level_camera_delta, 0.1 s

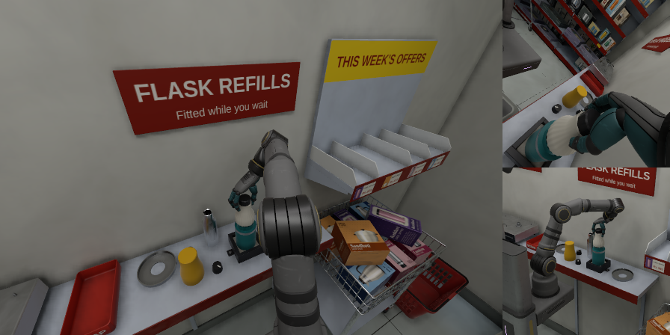R -21 438 459, 0 100 0, -90 0 -44, 35, tips 12 15 104, 19 62 105, 3 63 105. Base. Camera 653, 0 54 84, 100 0 0

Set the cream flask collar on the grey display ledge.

R500496500500500500485t501524493i499485497m500491498
